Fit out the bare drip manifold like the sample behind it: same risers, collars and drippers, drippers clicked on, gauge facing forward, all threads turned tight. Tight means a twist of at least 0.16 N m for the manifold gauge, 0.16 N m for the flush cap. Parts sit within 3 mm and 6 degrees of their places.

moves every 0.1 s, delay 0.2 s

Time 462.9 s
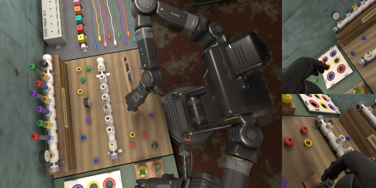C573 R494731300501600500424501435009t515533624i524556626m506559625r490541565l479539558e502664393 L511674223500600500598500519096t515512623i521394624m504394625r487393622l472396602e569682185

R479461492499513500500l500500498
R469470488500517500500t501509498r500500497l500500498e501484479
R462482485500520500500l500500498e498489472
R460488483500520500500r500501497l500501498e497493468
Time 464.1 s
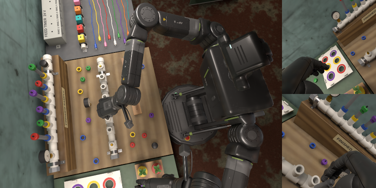C573 R462714287501600500402501481007t515534624i524554626m506558625r490542556l478542551e502656370 L511674223500600500598500519096t515512623i521394624m504394625r487393622l472396602e569681185

hold
hold
hold
R499500500
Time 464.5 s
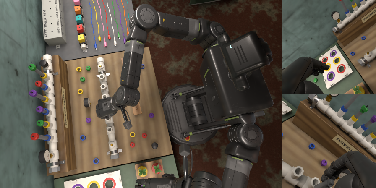C573 R462715287500600500402500481007t515534624i524555626m506558625r489543556l478542551e502656369 L511674223500600500598500519096t515512623i521394624m504394625r487393622l472396602e569681185

R497500499
R496500498
R496499497
R496499497
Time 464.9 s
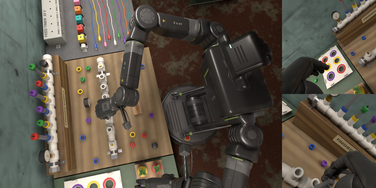C573 R461715286500600500402500481007t515534624i524555626m506558625r489543556l478542551e502656369 L511674223500600500598500519096t515512623i521394624m504394625r487393622l472396602e569681185

R495500497
R496501499
R498503500
R500504501
